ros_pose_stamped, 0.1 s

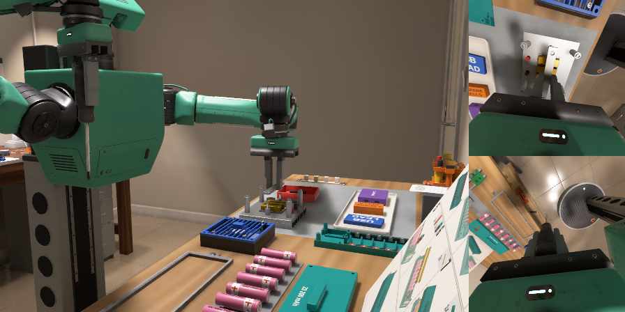R 333 -327 304, -1 0 -100, -95 32 1, 29. L 537 70 86, 0 -1 -100, -100 -4 0, 15. Base. Camera 877 -852 309, -43 89 -15, 90 44 -1
right_pose: {position: {x: 0.3333, y: -0.3274, z: 0.3041}, orientation: {x: 0.585, y: -0.811, z: -0.002, w: 0.006}}
right_gripper: {position: 0.0287}
left_pose: {position: {x: 0.5367, y: 0.0704, z: 0.0858}, orientation: {x: 0.723, y: -0.691, z: 0.004, w: 0.001}}
left_gripper: {position: 0.0151}
base: {forward: 0.0000, left: 0.0000, turn_left: 0.000}

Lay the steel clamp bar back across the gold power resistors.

right_pose: {position: {x: 0.3333, y: -0.3272, z: 0.3044}, orientation: {x: 0.585, y: -0.811, z: -0.002, w: 0.006}}
right_gripper: {position: 0.0000}
left_pose: {position: {x: 0.5371, y: 0.0706, z: 0.0816}, orientation: {x: 0.724, y: -0.690, z: 0.003, w: 0.001}}
left_gripper: {position: 0.0000}
base: {forward: 0.0000, left: -0.0001, turn_left: 0.000}
